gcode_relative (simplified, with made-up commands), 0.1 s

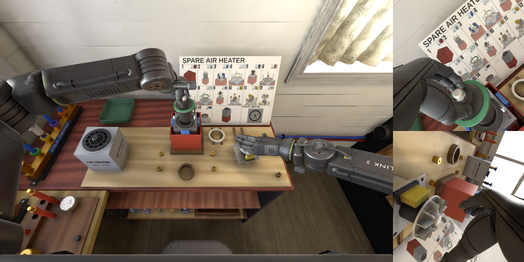R 466 -196 938, 86 19 -48, -25 97 -6, 81, tips 10 -10 103, 18 89 104, 3 90 105, -11 93 102, -24 89 85. L 543 42 1049, -2 -14 -99, -99 14 0, 22, tips 12 -23 104, 20 -58 105, 5 -57 105, -9 -35 47, -18 -35 42. Base. Head 0 53. Camera 128 -1 1432, 60 0 -80, 0 -100 0

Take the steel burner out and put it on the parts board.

T2 G91 G1 X0.0 Y0.0 Z0.0 A0.0 B0.0 C0.0 S7.8
